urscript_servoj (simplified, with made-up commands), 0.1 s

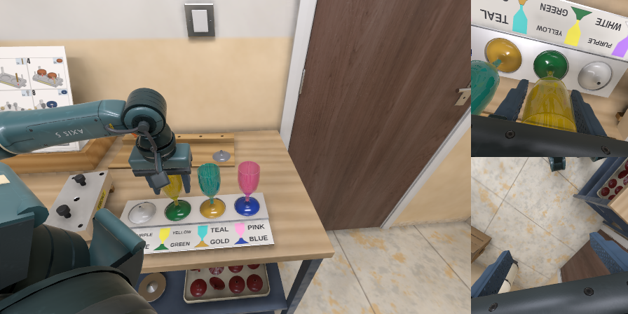R joints -23 134 51 102 -47 97 -137, 378 -247 333, 0 0 -100, 0 100 0, 110. L joints 113 95 -108 139 -95 94 -97, 294 363 96, 11 9 -99, -63 78 1, 59. Torso joints 360. Base. Head 35 38. Camera 100 49 451, 65 45 -61, 57 -82 0
right: servoj([-0.4091, 2.3465, 0.8950, 1.7751, -0.8122, 1.6973, -2.3865])
right: rq_move(0)
left: servoj([1.9686, 1.6551, -1.8781, 2.4305, -1.6663, 1.6449, -1.6921])
left: rq_move(118)
set_torso([0.360])
set_base([0.000, 0.000, 0.0000])
set_head([0.6025, 0.6618])

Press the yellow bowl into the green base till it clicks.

left: servoj([1.9505, 1.6522, -1.8914, 2.3864, -1.6232, 1.6233, -1.7278])
